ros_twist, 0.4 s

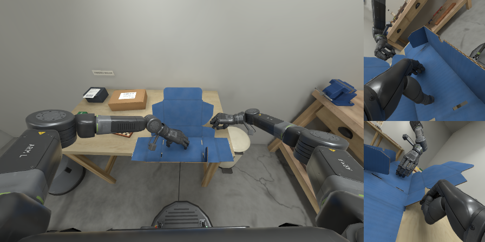R 524 -195 905, 7 53 -84, 10 84 54, 0, tips 21 44 81, 17 46 124, 6 44 74, -10 40 66, -22 39 60. L 420 19 876, 9 -2 -100, 9 100 -1, 79, tips 13 0 124, 21 -95 125, 4 -93 125, -13 -95 122, -28 -96 107. Base. Head -1 48. Camera 71 -2 1480, 67 -1 -74, -2 -100 0

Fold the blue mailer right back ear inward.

right_twist: {linear: {x: -0.128, y: 0.061, z: 0.027}, angular: {x: 0.27, y: -0.07, z: -0.39}}
right_gripper: {position: 0.000}
right_thumb: {thumb_x: 0.000, thumb_y: 0.000, thumb_z: 0.000}
right_index: {index_x: 0.000, index_y: 0.001, index_z: -0.001}
right_middle: {middle_x: 0.000, middle_y: 0.000, middle_z: 0.000}
right_ring: {ring_x: 0.000, ring_y: 0.000, ring_z: 0.000}
right_little: {little_x: 0.000, little_y: 0.000, little_z: 0.000}
left_twist: {linear: {x: -0.001, y: -0.001, z: 0.000}, angular: {x: 0.00, y: 0.00, z: 0.00}}
left_gripper: {position: 0.079}
left_thumb: {thumb_x: 0.000, thumb_y: 0.000, thumb_z: 0.000}
left_index: {index_x: 0.000, index_y: 0.000, index_z: 0.000}
left_middle: {middle_x: 0.000, middle_y: 0.000, middle_z: 0.000}
left_ring: {ring_x: 0.000, ring_y: 0.000, ring_z: 0.000}
left_little: {little_x: 0.000, little_y: 0.000, little_z: 0.000}
cmd_vel: {linear: {x: 0.000, y: 0.000}, angular: {z: 0.000}}
head: {pan: 0.00, tilt: 0.00}
